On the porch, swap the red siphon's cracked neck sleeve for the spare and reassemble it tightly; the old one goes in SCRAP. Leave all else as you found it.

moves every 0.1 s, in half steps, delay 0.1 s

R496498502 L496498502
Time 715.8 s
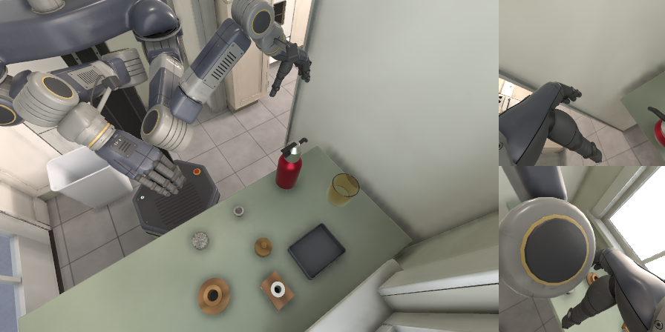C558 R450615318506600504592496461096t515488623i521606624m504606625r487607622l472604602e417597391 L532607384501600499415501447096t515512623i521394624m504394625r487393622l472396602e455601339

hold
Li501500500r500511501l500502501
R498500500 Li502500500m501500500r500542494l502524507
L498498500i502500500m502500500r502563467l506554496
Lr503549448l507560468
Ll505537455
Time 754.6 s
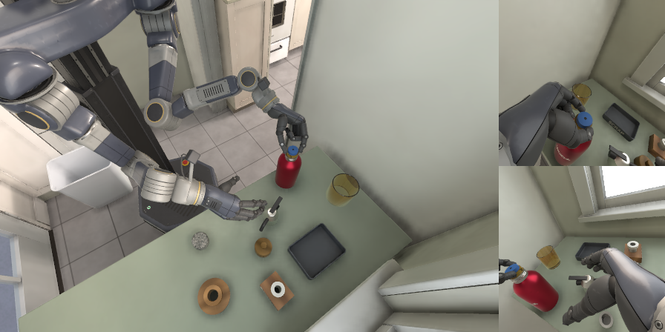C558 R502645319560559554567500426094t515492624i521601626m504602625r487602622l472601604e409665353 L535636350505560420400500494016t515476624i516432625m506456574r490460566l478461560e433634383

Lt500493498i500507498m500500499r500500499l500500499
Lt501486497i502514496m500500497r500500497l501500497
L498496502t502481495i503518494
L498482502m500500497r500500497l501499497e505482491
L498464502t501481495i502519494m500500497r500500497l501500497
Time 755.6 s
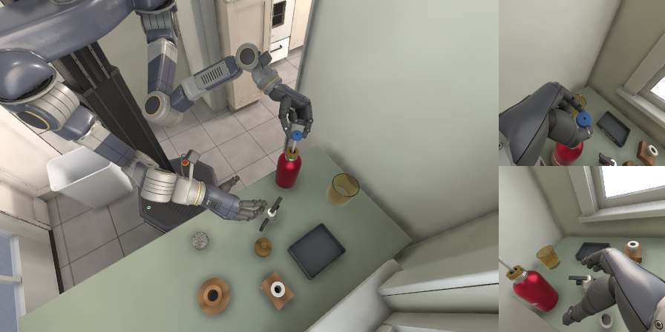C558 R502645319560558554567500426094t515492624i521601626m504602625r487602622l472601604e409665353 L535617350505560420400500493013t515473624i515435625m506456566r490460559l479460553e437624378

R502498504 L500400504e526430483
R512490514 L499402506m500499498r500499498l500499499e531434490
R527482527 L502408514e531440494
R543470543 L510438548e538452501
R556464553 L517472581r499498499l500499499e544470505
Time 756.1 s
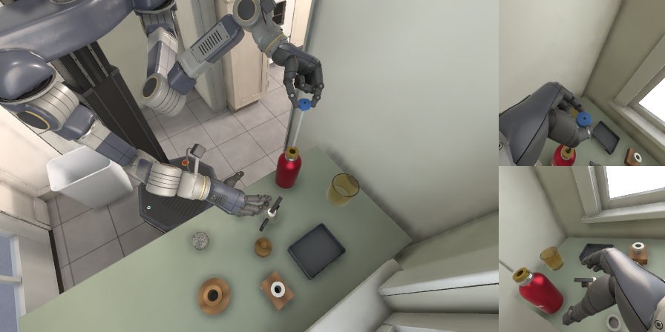C558 R506643323560558554567500426094t515492624i521601626m504602625r487602622l472601604e411664353 L535591352505560420400500494013t515473624i515435625m506455563r490459557l478459551e444607374

R563460560 L521492595
R560462555 L521498597
R545468544 L519498593
R529478530 L516500584
R512488514 L510500566
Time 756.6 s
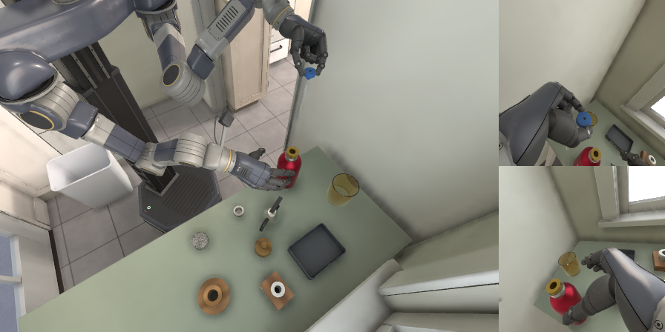C558 R521634337560559554567500426094t515492624i521601626m504602625r487602622l472601604e422659356 L541589377505560420400500493013t515473624i515435625m506455563r490457556l478458551e458600378

R502496504 L507498543e529484513
L502498520
hold
hold
R498498500
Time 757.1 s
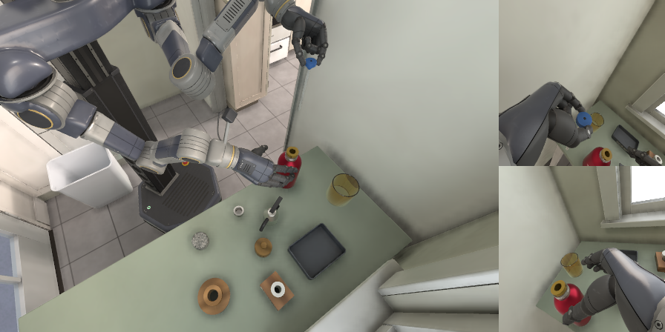C558 R522633338560559554567500426094t515492624i521601626m504602625r487602622l472601604e423657357 L543589385505560420400500494013t515473624i515435625m506455563r490457556l478458551e465597380

hold
Ri499501500m500493500r500499500
Rt500499500i497503499m500475494r500481499l501492503 L498498502
Rt500497499i496504498m501452475r501451484l504464504
Rt500496499i496504498m502453455r502444459l507442484
Rm502472462r503464448l506450457
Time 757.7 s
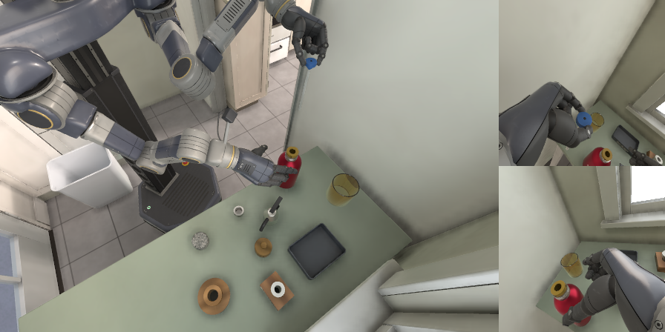C558 R522633338560559554567500426076t515490624i517602625m504561609r488563613l474575609e423657357 L543589385505560420400500494013t515473624i515435625m506455563r490457556l478458551e465597380

Rr501488464l504477457
Rm501498493l500498473
Rm500499494r500501497l500501493
Rm500500496r500500498l501500498
Rl500500498
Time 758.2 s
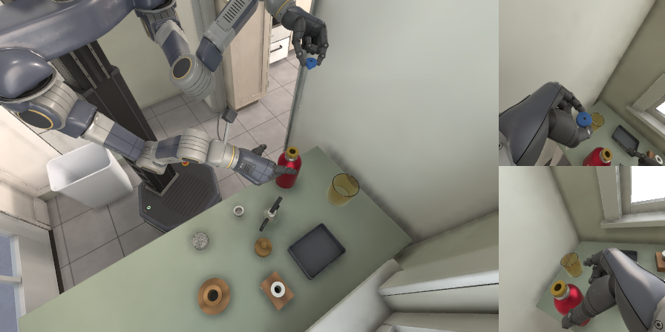C558 R522633338560559554567500426070t515488623i516602625m506543575r490540567l479538562e423657357 L543589385505560420400500494013t515473624i515435625m506455563r490457556l478458551e465597380

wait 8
Lt501480494
hold
hold
hold
hold
hold
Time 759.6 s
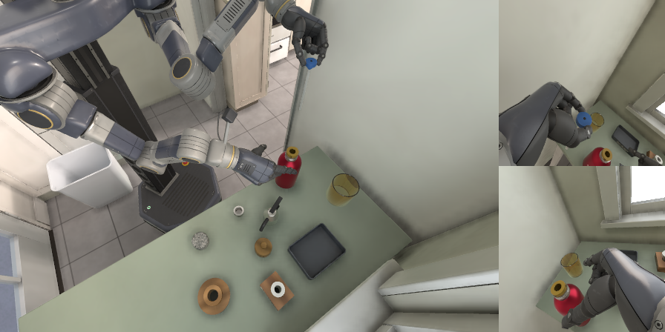C558 R522633338560559554567500426070t515488623i516602625m506544575r490540566l478539560e423657357 L543589385505560420400500494013t515473624i515435625m506455563r490457556l478458551e465597380

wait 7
R511510513t500508501i499496500
R525520529t500516501i499488500
R537526541t500515501
R541526543t500512500i500494499
R534518536498500500500t500506500i500491499
R523506523t500506500i500495500
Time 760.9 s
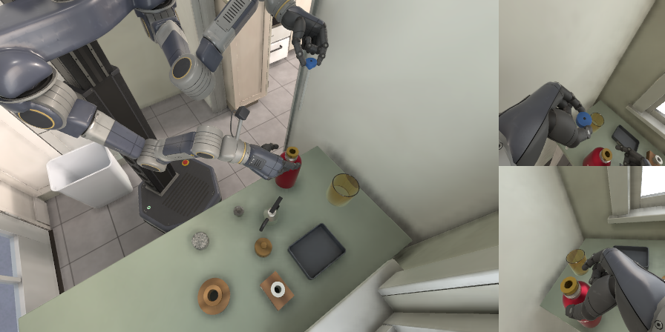C558 R530638345560559554567500426047t515505624i515590625m506544575r490540566l478539560e423657359 L543589385505560420400500493013t515473624i515435625m506455563r490457556l478458551e465597380

R511500511t500505500i500495500
Ri500497500
Rt500510500i501490500m500500498r500501498l501501498
Rt500502500i500497500m500500499r500501500l501501500
Rt500499500i500502500m500500501r500500501
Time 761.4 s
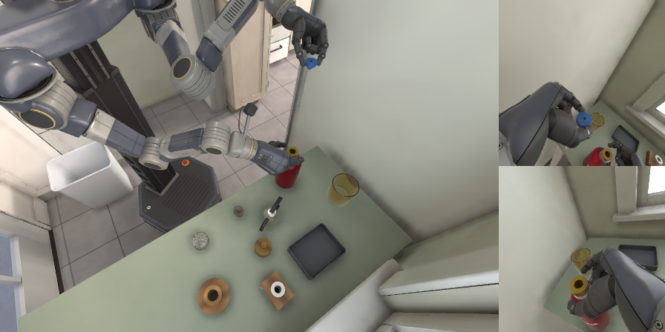C558 R534639348560559554567500426033t515513624i515580625m506544574r490540565l478539559e424656360 L543589385505560420400500494013t515473624i515435625m506455563r490457556l478458551e465597380

Rm500500501
Rt500504500i500495500
Rt500505500i500495500
Rt500505500i500495500
Rt500504500i500495500
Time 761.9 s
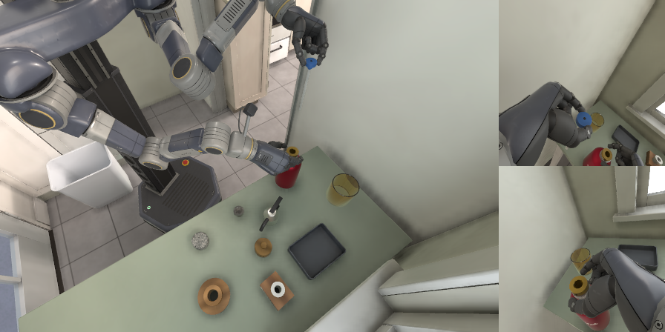C558 R534639348560559554567500426029t515516624i515576625m506544574r490540566l479539560e424656360 L543589385505560420400500494013t515473624i515435625m506455563r490457556l478458551e465597380

Rt500504500i500495500
Rt500504500i500495500
Rt500504500i500495500
Rt500504500i500495500
Rt500503499i500497499
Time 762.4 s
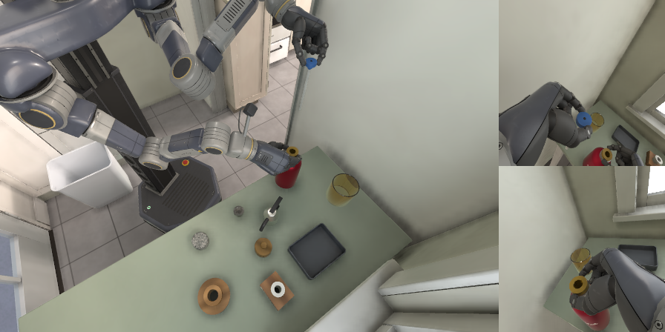C558 R534639348560559554567500426021t515522625i515571626m506544574r490540566l479539560e424656360 L543589385505560420400500494013t515473624i515435625m506455563r490457556l478458551e465597380

Rt500511497i501489497m500500498r500500498l500500498
Rt501519495i502482494m500500497r500500497
Rt502521495i503479494m500500497l501500497
R498488502t502521495m500500497r500500497
R498470502m500500497r500500497l501500497
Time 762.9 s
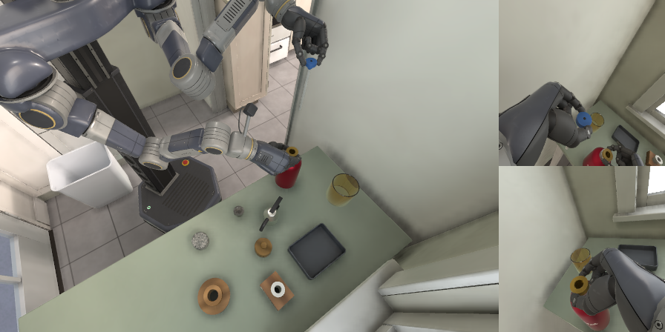C558 R534639348560559554567500426017t515524624i516568625m506544571r490540563l479539557e424656360 L543589385505560420400500494013t515473624i515435625m506455563r490457556l478458551e465597380

R498454500m500500497r500500497
R498444500m500500497r500500497l500500498
R498444502m500500497r500501497l500500498
R498450502
R498464500m500500497r500501498l500501498
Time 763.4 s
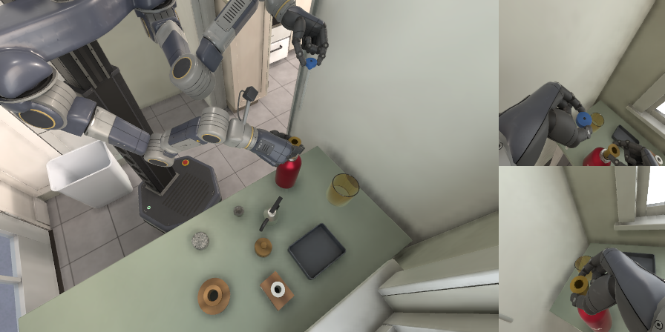C558 R534626348560559554567500426017t515524624i516568625m506544566r490540559l479540554e430651360 L543589385505560420400500494013t515473624i515435625m506455563r490457556l478458551e465597380

hold
hold
Rm500501498r500501499l500501499
R498498502
R499498488500504500500
R506496466500508500500r499501499
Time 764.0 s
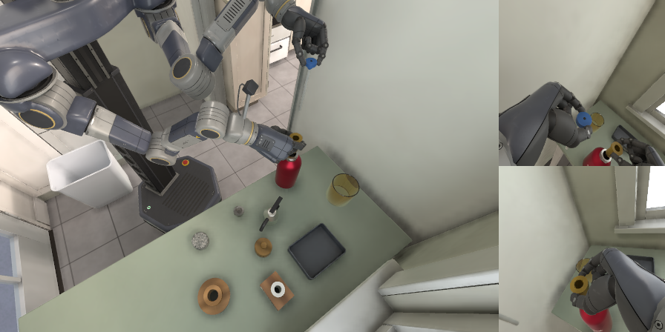C558 R534623348560559554567500425018t515524624i516568625m506545562r490542557l478541552e432649360 L543589385505560420400500494013t515473624i515435625m506455563r490457556l478458551e465597380

R513498439502514500500
R518504414502520500500
R521516404500522500500
R521534406500520502500
R519548412500520502500
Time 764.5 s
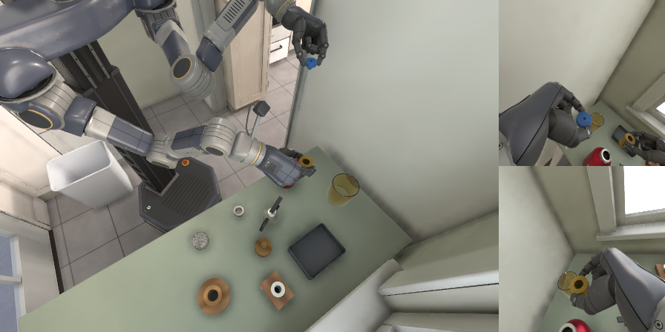C558 R539626327567559544554501416018t515524624i516568625m506545562r489542556l478541551e435646355 L543589385505560420400500494013t515473624i515435625m506455563r490457556l478458551e465597380

R518554416500520500500
R518558418500520500500
R518560418500520500500
R520560420500520500500
R520560420500520500500
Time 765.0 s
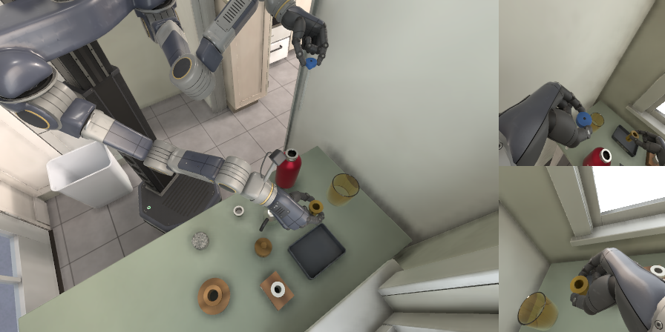C558 R545642303574560531538502408018t515524624i516568625m506545562r489542556l478541551e436646349 L543589385505560420400500493013t515473624i515435625m506455563r490457556l478458551e465597380

R517568427500518500500t503520494r500501500
R513580443500514500500
R506578464500510500500
R502564482
R498548496
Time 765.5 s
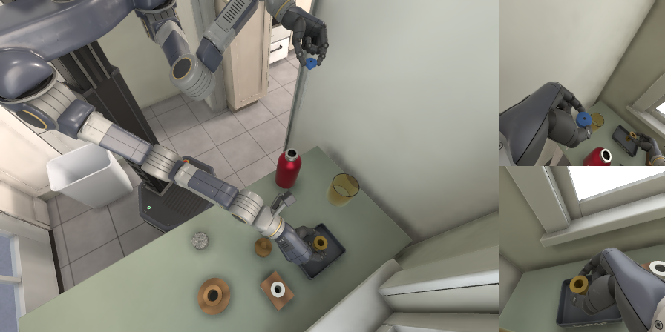C558 R550662287577560522526502403017t516524624i516569625m506545562r490543556l478541551e437643343 L543589385505560420400500493013t515473624i515435625m506455563r490457556l478458551e465597380

R498532500500502500500
R498520502
hold
hold
hold
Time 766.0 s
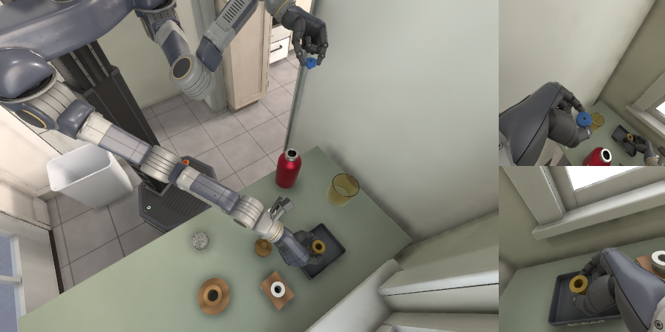C558 R550668287577560521525502403017t517524624i516569625m506545562r490543556l478541551e436644342 L543589385505560420400500494013t515473624i515435625m506455563r490457556l478458551e465597380

Rt500515497i501484496
Rt500505499i500495499
Rt500499500i500501500
Rt500498500i501502500
Rt500497500i500503500
Rt500497500i500504500
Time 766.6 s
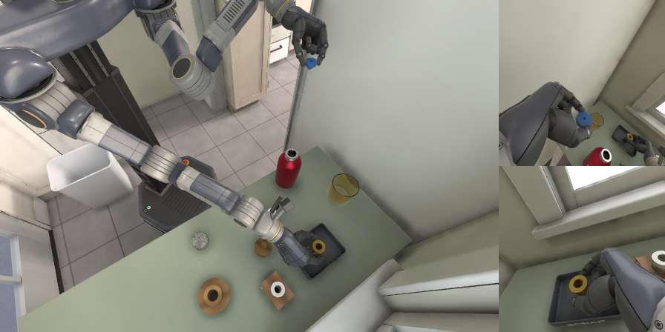C558 R550669287577560521525502403021t517522624i516571625m506545562r490543556l478541551e436644342 L543589385505560420400500494013t515473624i515435625m506455563r490457556l478458551e465597380

Rt499491500i500510500m500499505r500498503l500499501
Ri500508500m500499506r500499503l501498505
Ri499505500m500501507r500498507l500499504
Rt499498500i499502500m500500506
Rm500499505r500500503l500500502
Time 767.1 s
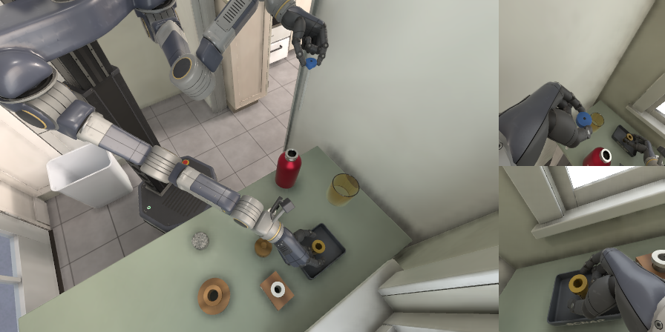C558 R550669287577560522525502403034t516513624i516580625m506544568r490541560l478540555e436644342 L543589385505560420400500494013t515473624i515435625m506455563r490457556l478458551e465597380

Rm500499504r500500502
R494494499r500500502l501500502
R484478496
R471462491r500500501l501500502
R447460476500504500500
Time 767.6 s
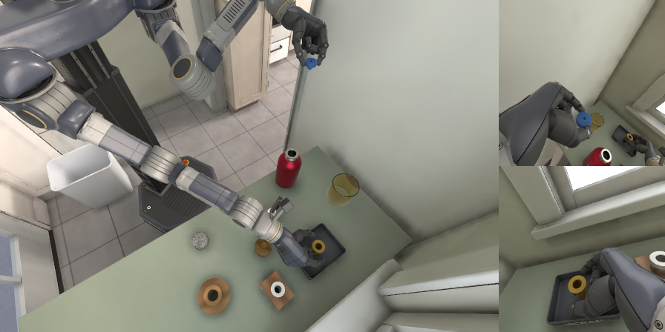C558 R549667286577560521525502403035t515512624i515581625m506543574r490541565l478540558e435645342 L543589385505560420400500494013t515473624i515435625m506455563r490457556l478458551e465597380

R424468461500508498500
R413480451498510498500l500499501
R411488449498510500500
R411496449500510500500
R410502447500510498500
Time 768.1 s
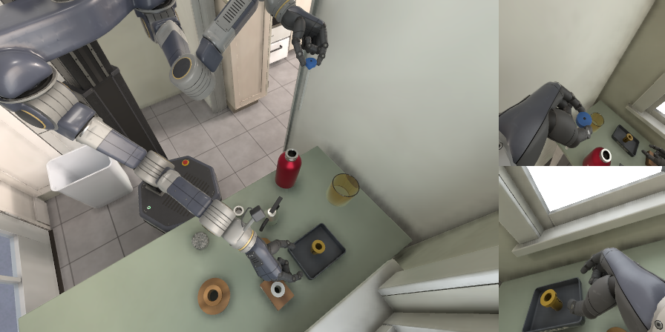C558 R529660275579560515518501402035t515512624i515581625m506543574r490541566l479539560e427653343 L543589385505560420400500494013t515473624i515435625m506455563r490457556l478458551e465597380

R411506449498510498500
R415508452498510500500
R432506462498508500500
R451504472500506500500
R474502485500504500500
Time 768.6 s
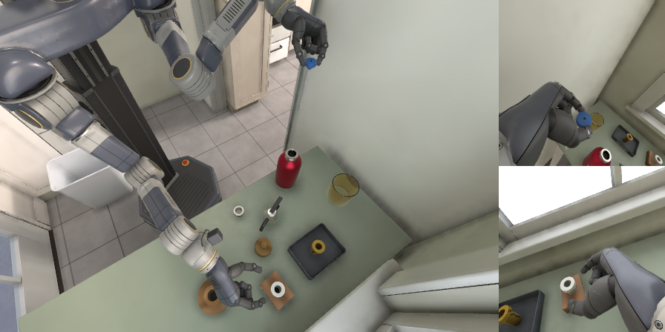C558 R507661262580559507509500400035t515512624i515581625m506543574r490541566l478539560e417660342 L543589385505560420400500494013t515473624i515435625m506455563r490457556l478458551e465597380

hold
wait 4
R500498502
hold
R500498502
hold
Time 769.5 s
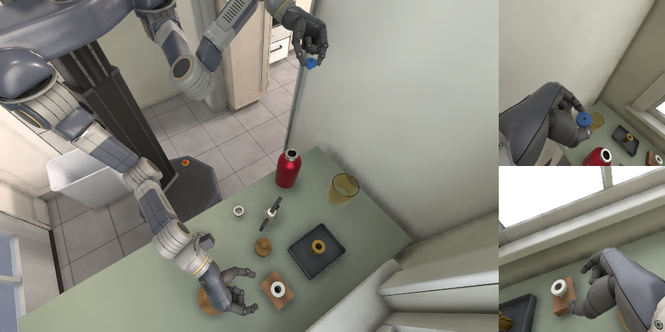C558 R504662259581559506507500400035t515512624i515581625m506543574r490541566l478539560e416660342 L543589385505560420400500494013t515473624i515435625m506455563r490457556l478458551e465597380

hold
R518510504
R538522504
R554530506
R560530505
R550518506
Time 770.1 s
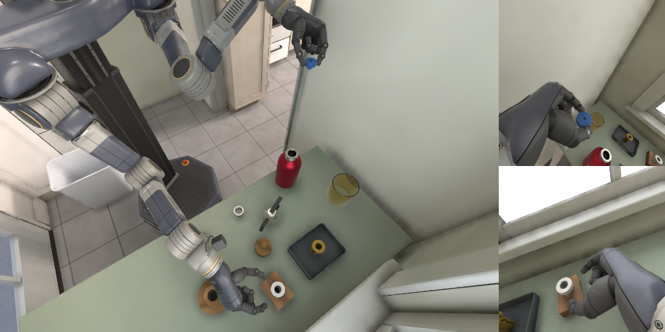C558 R511666260580559506507500400035t515512624i515581625m506543574r490541566l478539560e419658341 L543589385505560420400500493013t515473624i515435625m506455563r490457556l478458551e465597380

R532504504
R514498502
R504498502
hold
hold
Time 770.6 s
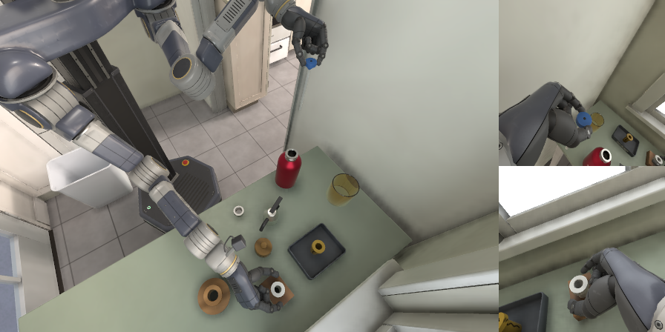C558 R519669261581559506507500400035t515512624i515581625m506543574r490541566l478539560e423655340 L543589385505560420400500494013t515473624i515435625m506455563r490457556l478458551e465597380

Rt500504500i500496500
Rt500505500i500495500
Rt500505500i500495500
Rt500504500i500495500
Rt500504500i500495500
Ri500495500
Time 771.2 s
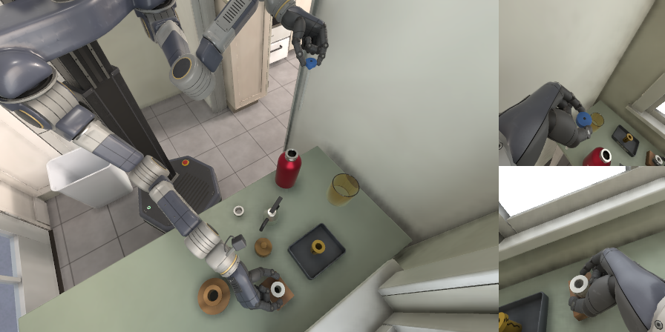C558 R520669261581559506507500400027t515518624i515575625m506543574r490541566l478539560e423655340 L543589385505560420400500494013t515473624i515435625m506455563r490457556l478458551e465597380

Rt500504500i500495500
Rt500504500i500495500
Rt500504500i500495500
Ri500496499
Rt500511498i501489497m500500498r500500498l501501498
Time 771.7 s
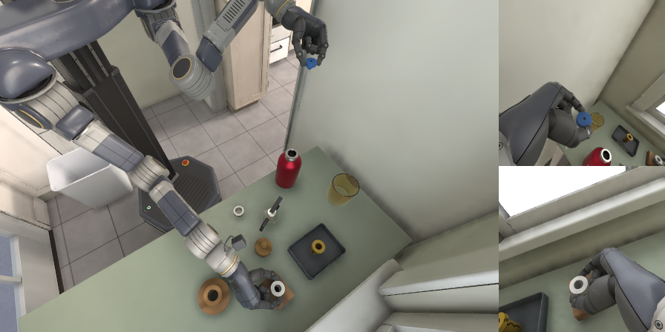C558 R520669261581559506507500400020t516522625i515569626m506543574r490541566l478539560e423655341 L543589385505560420400500494013t515473624i515435625m506455563r490457556l478458551e465597380

Rt501519495i503481494m500500497r500500497
R498496502t501521494i503480494m500500497r500500497l501500497
R498480502t502522494i503479494m500500497r500500497l501500497
R498462502m500500497r500500497
R498448502m500500497r500500497l500500498
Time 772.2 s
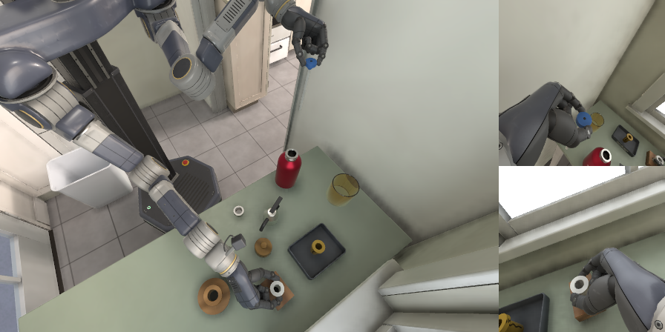C558 R519666260581559506507500400016t515524624i516568625m506544570r490540562l479539556e423655340 L543589385505560420400500494013t515473624i515435625m506455563r490457556l478458551e465597380

R500444504m500500497r500500497l500500498
R500434514500496500500
R502426530500492500500m500500497r500501497l500501498
R508434555500488500500
R511446576500484500500m500500497l500501498
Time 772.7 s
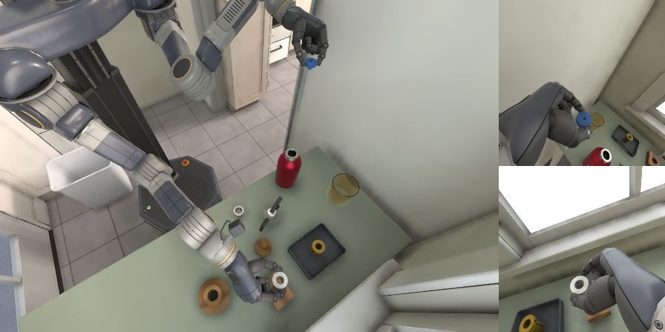C558 R520649265580559509511500401017t515524624i516568625m506544566r490541558l479540553e427652340 L543589385505560420400500494013t515473624i515435625m506455563r490457556l478458551e465597380

R514454586500482500500
R514456586500480498500m500501498r500501499l500501499
R512458586500480500500
R514458588500480500500
R514458588500480500500
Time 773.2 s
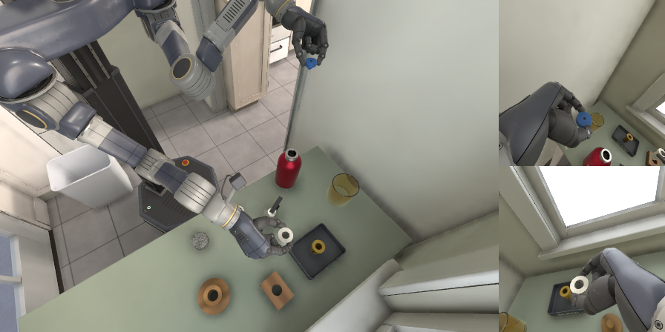C558 R524637289577559523528500404017t515524624i516567625m506545563r490542556l478542551e428653346 L543589385505560420400500494013t515473624i515435625m506455563r490457556l478458551e465597380

R514458588500480500500
R514458588500480500500
R514458588500480500500
R514462588500480500500
R514464588500480500500e519488524
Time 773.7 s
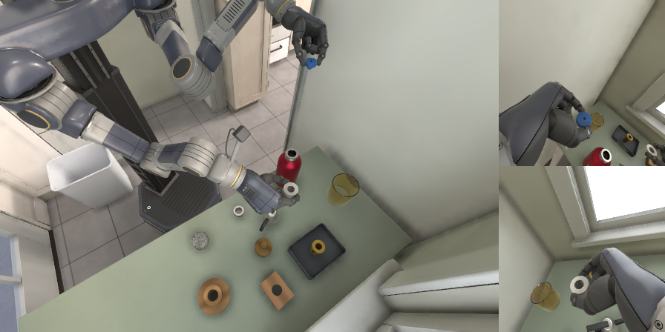C558 R528626314572559537545500411017t515524624i516567625m506545563r490542556l478542551e431651350 L543589385505560420400500494013t515473624i515435625m506455563r490457556l478458551e465597380

R513476592500480500500
R515488594500480500500
R515498594502478500500
R513506590502480500500
R510510570500484498500
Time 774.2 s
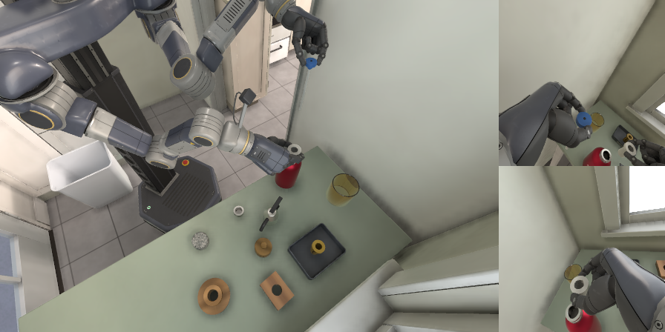C558 R532622340563559550562501421017t515524624i516567625m506545563r490542556l478542551e433649357 L543589385505560420400500494013t515473624i515435625m506455563r490457556l478458551e465598380

R505510545500490498500
R502506520
R499502506500498500500
hold
R496498498t503521494r499501500
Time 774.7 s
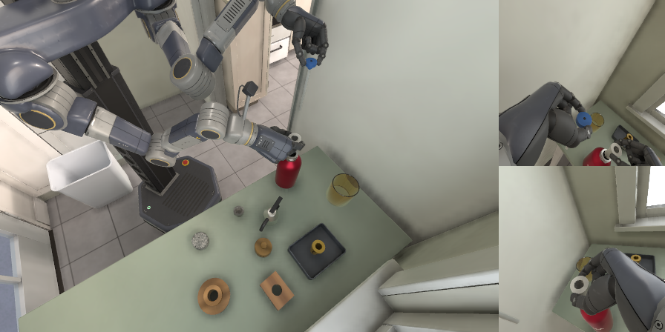C558 R534625349560559554567500426017t515524624i516567625m506545563r490542556l478542551e432650360 L543589385505560420400500494013t515473624i515435625m506455563r490457556l478458551e465598380

hold
R500504498500500502500
R502510498500500504500
R500514498500502504500
R498518500
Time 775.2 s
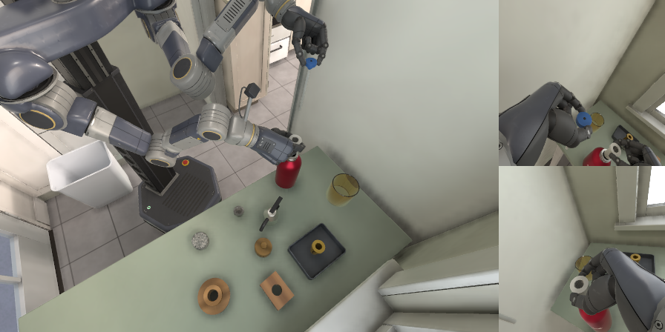C558 R534626348559560554567502426017t516524624i516568625m506545563r489543556l478542551e432650359 L543589385505560420400500494013t515473624i515435625m506455563r490457556l478458551e465598380

R498526502
R498534500
R498538500
R496540500
R498530502
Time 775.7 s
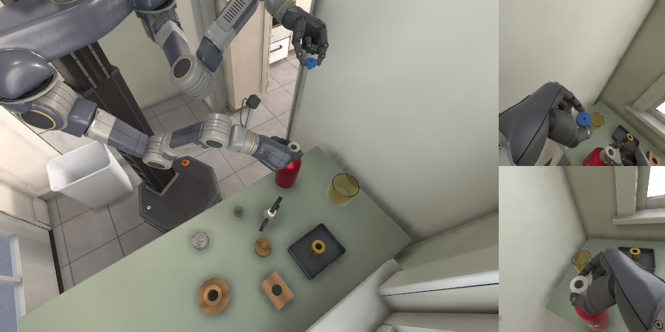C558 R534635348559560554566502425017t516524624i516568625m506545563r489543556l478542551e428653359 L543589385505560420400500494013t515473624i515435625m506455563r490457556l478458551e465598380

R498520502
R498510500
hold
hold
hold
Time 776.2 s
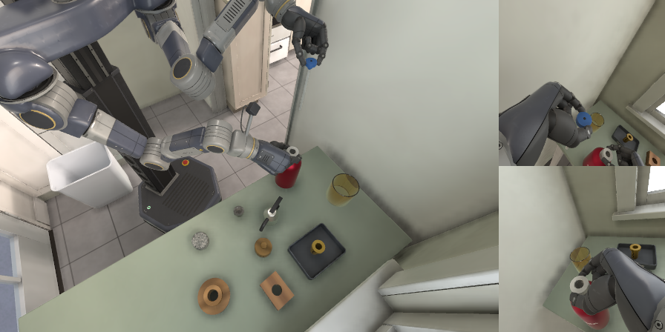C558 R534639348559560554566502425017t517524624i516568625m506545563r489543556l478542551e426656359 L543589385505560420400500494013t515473624i515435625m506455563r490457556l478458551e465598380

hold
hold
R496498500
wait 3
Rt500510498i501489497
Rt499500500i500499500
Rt500499500i500501500
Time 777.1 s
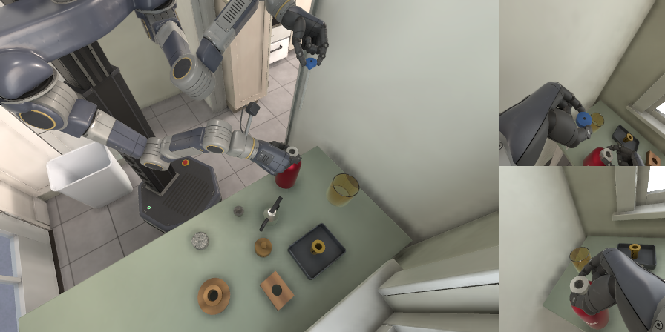C558 R534639348559560554566502425017t517524624i516568625m506545563r489543556l478542551e426656359 L543589385505560420400500494013t515473624i515435625m506455563r490457556l478458551e465598380

Rt500498500i500503500
Rt500497500i500503500
Rt500493500i500509500m500499503r500499502l500499501
Rt500491500i500510500m500499506r500499504l500500503
Rt499494500m500500506l500499503
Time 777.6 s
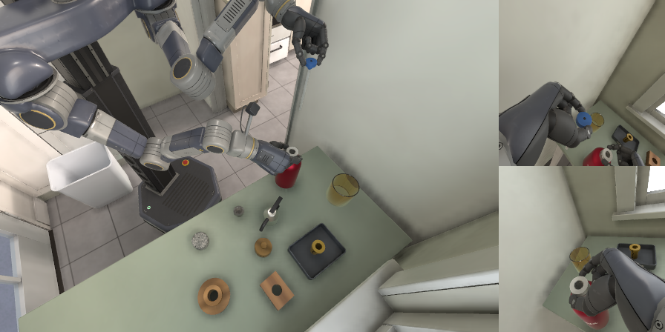C558 R534639348559560554566502425025t516519624i515573626m506544563r490542557l478541551e426656359 L543589385505560420400500494013t515473624i515435625m506455563r490457556l478458551e465598380

Rt499497500m500500506r500499506l501498506
Rm500500506
Rr500499505l500500503
Rr500500502l501500502
R491496493r500500502
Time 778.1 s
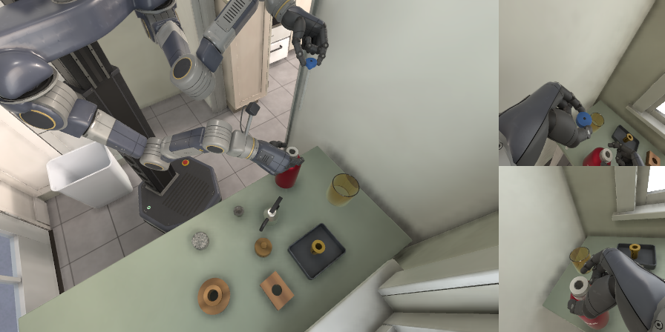C558 R534639348559560554566502425035t515512624i515581626m506544573r490540564l478539558e426656359 L543589385505560420400500494013t515473624i515435625m506455563r490457556l478458551e465598380

R480492482500500498500
R464492465500502496500 L495500491
R446494449501504494500 L491500475
R434506448503510488500 L488500452
R427526455508518483500 L482502429
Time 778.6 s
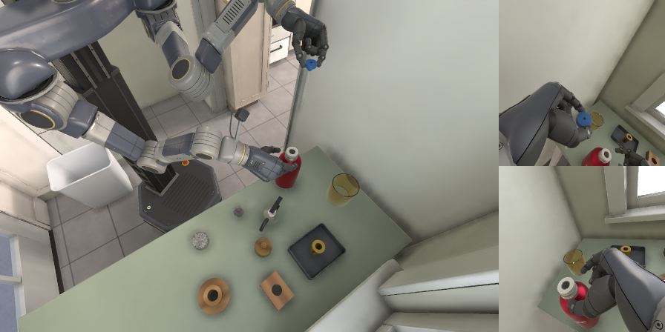C558 R527638341561559553565500424035t515512624i515581626m506544574r490540566l479539559e422659357 L542590383505560420400500493013t515473624i515435625m506455563r490457556l478458551e463598380

R433542474512524481500 L478502415
R449546492513526479500 L475502406e440520481
R467544508513528479500 L477504409e445516485
R480542520513528479500 L480504415e455516491
R485536522510524481500 L486506432e464512494
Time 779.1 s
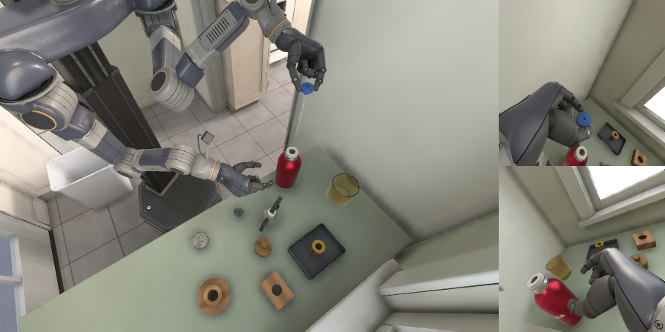C558 R512648335581541542546499411035t515512624i515581626m506544574r490540566l479539559e395670359 L537591360505560420400500494013t515473624i515435625m506455563r490457556l478458551e449604375

R489530523508518485500 L489510454e478512497
R494520517505512489500 L493508477
Lt503480494
hold
hold
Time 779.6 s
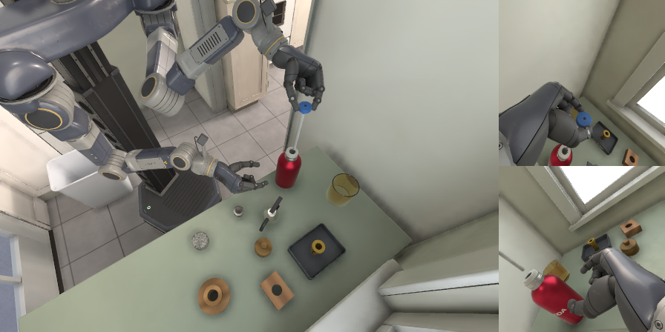C558 R510654339591528531533499406035t515512624i515581626m506544574r490540566l479539559e384671359 L535592348505560420400500494013t515473624i515435625m506455563r490457556l478458551e443606374

L498500502
Rt500499500i500502500m500500501
Rt500494501i501508501m499501512r500499505l500500501
Rt500485501i503514501m498514535r500499523l501498514
Rt500480499i505519499m498537546r498523548l499509538
